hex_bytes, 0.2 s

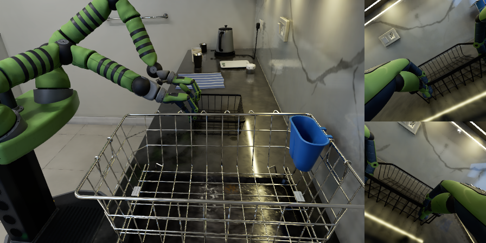R 12 514 978, 44 90 -5, 89 -44 -12, 0, tips 15 36 147, 22 40 144, 5 41 143. L 37 516 1163, 43 89 -12, -89 44 12, 0, tips 16 -37 146, 24 -43 144, 6 -40 143. Camera 574, -2 47 88, 100 5 0

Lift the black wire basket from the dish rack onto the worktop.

800800800800800800FFF800800800800800800800800800800800800800800800FFF800800800800800800800800800
